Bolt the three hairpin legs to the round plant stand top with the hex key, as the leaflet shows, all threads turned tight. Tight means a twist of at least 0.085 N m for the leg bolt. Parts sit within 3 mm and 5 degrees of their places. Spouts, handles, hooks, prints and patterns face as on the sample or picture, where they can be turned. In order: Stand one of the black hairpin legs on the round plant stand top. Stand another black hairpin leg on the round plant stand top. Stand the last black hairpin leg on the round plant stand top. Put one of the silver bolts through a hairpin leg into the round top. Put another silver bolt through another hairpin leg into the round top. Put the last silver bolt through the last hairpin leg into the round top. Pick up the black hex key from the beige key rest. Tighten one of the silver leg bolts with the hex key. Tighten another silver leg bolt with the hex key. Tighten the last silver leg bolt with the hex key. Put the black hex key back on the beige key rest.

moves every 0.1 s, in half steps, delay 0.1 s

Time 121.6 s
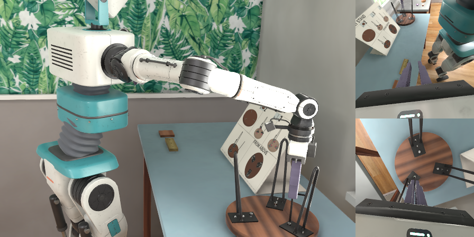C517 R585637513500600500527500596004e513549506 L458597702534571438412500452024e362557732

hold
R500500500500496500500
hold
hold
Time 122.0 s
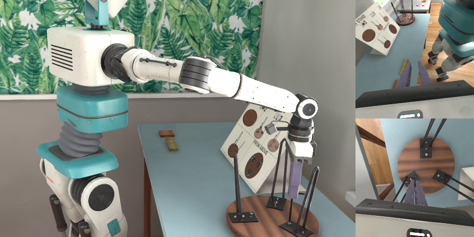C517 R585637513500600500508500600004e513549506 L458597702534571438412500452024e362557732

R500504500
R500508500
R500510500
R500510498500506500500
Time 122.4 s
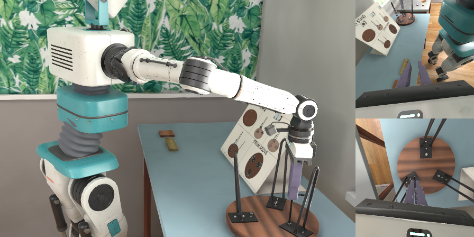C517 R585638513500600500508500600004e513550506 L458597702534571438412500452024e362557732

R500508498500532500500
R500504500500562500500
R500502500500588500500
R500502500500602500500
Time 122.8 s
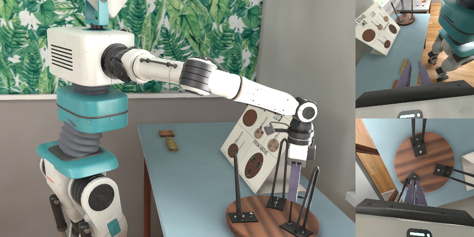C517 R585639513500600500540500592004e513550506 L458597703534571438412500452024e362557732

R500502500500608500500
R500502500500610500500
R502502500500610500500
R502502500500610502500
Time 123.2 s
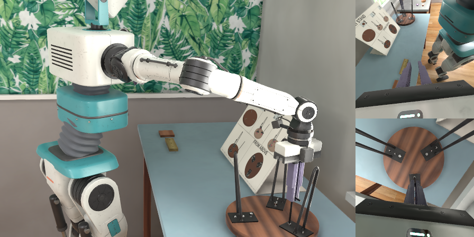C517 R585640513500600500594500533004e513550506 L458597703534571438412500452024e362557732

R502502500500610500500
R500502500500612500500
R500502500500612500500
R500502500500610500500
